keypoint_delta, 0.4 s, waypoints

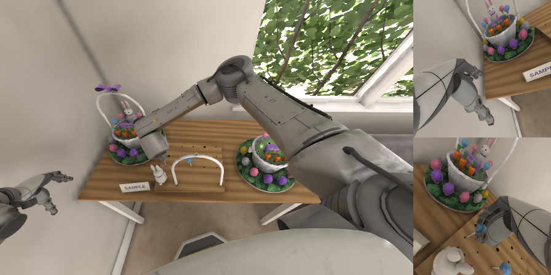R -220 581 389, 0 100 0, -29 0 96, 22, tips 15 31 134, 26 69 135, 7 71 135, -10 44 67. L -540 535 185, 0 100 0, 30 0 -96, 104, tips 9 10 133, 25 -112 135, 6 -113 135, -11 -113 131. Base. Head -17 49. Camera 719, 0 75 66, 100 0 0

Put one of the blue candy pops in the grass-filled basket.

R581420510494500514502500486t501505499i500498499m500497499r500500501 L501499501500500498500501498 B500500500 E501500
